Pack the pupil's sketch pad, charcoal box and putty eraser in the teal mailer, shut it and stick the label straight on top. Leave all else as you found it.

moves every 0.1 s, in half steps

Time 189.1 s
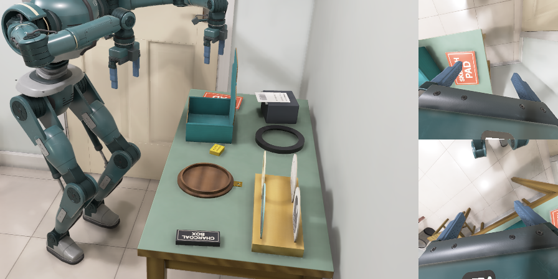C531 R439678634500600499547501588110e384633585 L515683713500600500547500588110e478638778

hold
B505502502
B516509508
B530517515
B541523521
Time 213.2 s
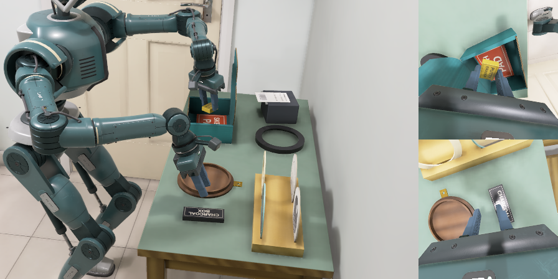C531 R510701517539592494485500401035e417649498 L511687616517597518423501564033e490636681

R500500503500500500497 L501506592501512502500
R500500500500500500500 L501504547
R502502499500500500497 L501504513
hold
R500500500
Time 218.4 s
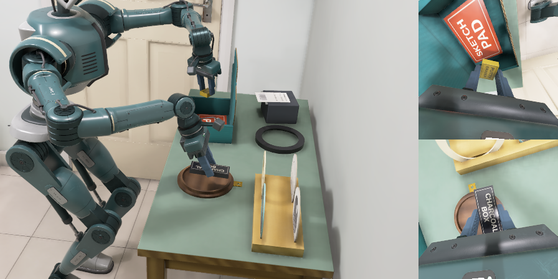C531 R514699542543590496490501400041e423649508 L508688647516597519422500562033e482637707

B481532544
B481532545
B481531543
B484527537
B487522530
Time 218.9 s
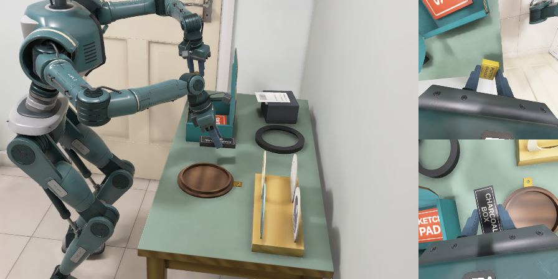C531 R520699580543590503505500400041e435649533 L498688683513597521413501550033e463637739

B492515521
B496507510
hold
hold
hold
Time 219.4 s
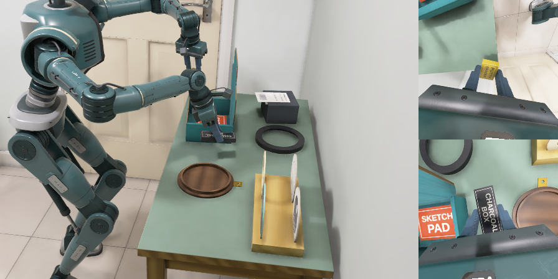C531 R520699586543590504508501400041e437649539 L496688688512597521412500548033e457637746

hold
L505500485500506500500
L512502465500512500500
L521504439500522500500
L530506418502532499500
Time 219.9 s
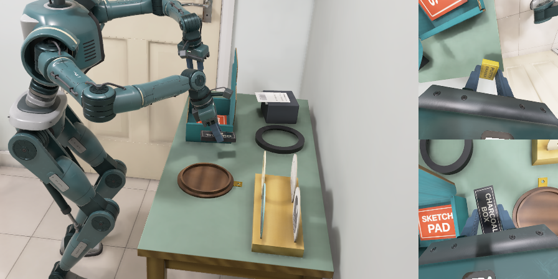C531 R520699586543590504508501400041e437649539 L499688680514597520418500557033e460637740

L532506403503538500500
L534504396503540500500
L533504395502540499500e512496407
L531506396499540498500e506496410
L531512401499540498500
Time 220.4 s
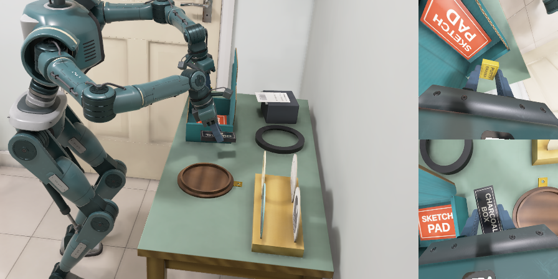C531 R520699586543590504508501400041e437649539 L507690653520597515443499582033e464637716

L527516413499536498500
L519516436499526498500
L511512461499516498500
L507508483499508498500
L503504495
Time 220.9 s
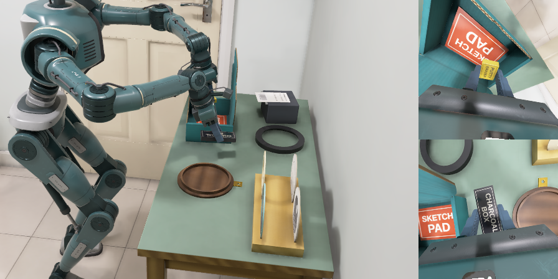C531 R520699586543590504508501400041e437649539 L511693641523597511459500591033e464640702

hold
hold
L500516500
L500534500
L500558500
L502570499
